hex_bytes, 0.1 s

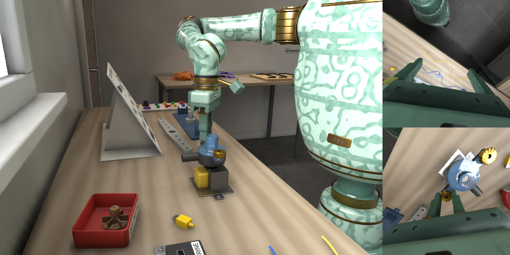R 39 244 720, 0 100 0, -34 0 -94, 25. L 380 80 375, 1 100 1, 60 0 -80, 110. Base. Camera 366, 0 30 95, 100 0 0

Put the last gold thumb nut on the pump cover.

800800800800800800FFF800800800800800800000800800800
